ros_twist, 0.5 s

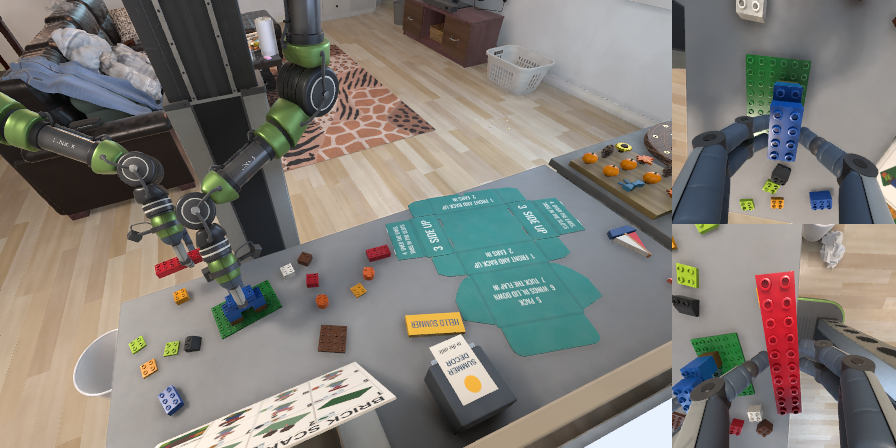R 166 -172 117, 0 -1 -100, -98 -19 0, 26, tips 0 -22 145, 12 21 146, -12 21 146. L 303 -64 86, -1 -1 -100, 97 25 -1, 26, tips 0 22 145, 12 -21 146, -12 -21 146. Base. Camera 757 78 735, -67 16 -73, 29 95 -6

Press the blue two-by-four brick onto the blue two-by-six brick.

right_twist: {linear: {x: -0.001, y: 0.000, z: 0.000}, angular: {x: 0.00, y: 0.00, z: 0.00}}
right_gripper: {position: 0.011}
right_thumb: {thumb_x: 0.000, thumb_y: 0.000, thumb_z: 0.000}
right_index: {index_x: 0.000, index_y: 0.000, index_z: 0.000}
right_middle: {middle_x: 0.000, middle_y: 0.000, middle_z: 0.000}
left_twist: {linear: {x: 0.001, y: 0.002, z: -0.022}, angular: {x: 0.00, y: 0.00, z: 0.00}}
left_gripper: {position: 0.011}
left_thumb: {thumb_x: 0.000, thumb_y: -0.004, thumb_z: -0.002}
left_index: {index_x: 0.000, index_y: 0.001, index_z: 0.002}
left_middle: {middle_x: 0.000, middle_y: 0.000, middle_z: 0.000}
cmd_vel: {linear: {x: 0.000, y: 0.000}, angular: {z: 0.000}}
